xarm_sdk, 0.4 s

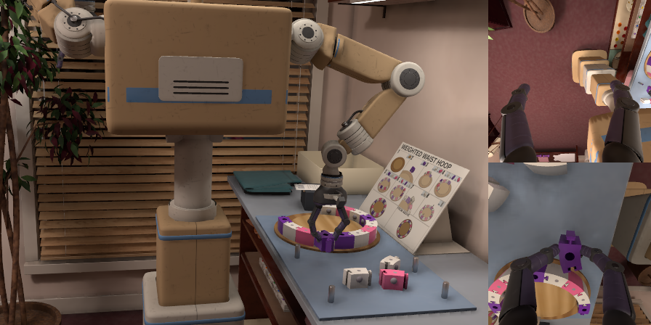R -25 -374 854, 0 0 -100, 4 100 0, 27, tips 0 -22 145, 0 22 145. L 297 280 1288, 0 0 -100, 0 -100 0, 126, tips 0 75 146, 0 -74 147. Base. Camera -1326 162 1390, 95 -21 -23, -21 -98 4
right.set_servo_cartesian([-25.0, -373.7, 853.7, 179.9, 0.0, 177.7])
right.set_gripper_position(185)
right.move_thumb(0.0, -22.3, 144.8)
right.move_index(0.0, 21.8, 145.4)
left.set_servo_cartesian([297.2, 279.6, 1288.5, 180.0, 0.2, 0.0])
left.set_gripper_position(850)
left.move_thumb(0.0, 74.6, 146.0)
left.move_index(0.0, -74.0, 146.6)
base.move(0.0, 0.0, 0.0)

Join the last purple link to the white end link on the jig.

right.set_servo_cartesian([39.6, -391.2, 875.4, 179.8, 0.0, 191.9])
right.set_gripper_position(87)
right.move_thumb(0.0, 9.6, 128.8)
right.move_index(0.0, -24.1, 117.4)
left.set_servo_cartesian([297.7, 279.7, 1288.3, 179.9, 0.1, 0.0])
